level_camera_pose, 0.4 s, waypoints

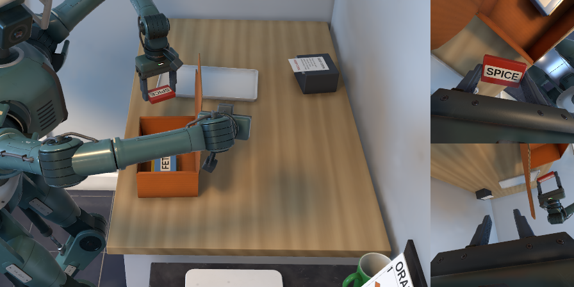R 56 894 1171, 14 48 87, -99 1 16, 44. L -129 1050 1493, 2 100 1, -87 2 -49, 74. Base. Camera 1187, 2 64 77, 100 -3 0
R514724543514548587401501516044 L468762623502600501413502451074 B500500500

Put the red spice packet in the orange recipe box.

R514724543514548586401501515044 L472767600501600500400501493071
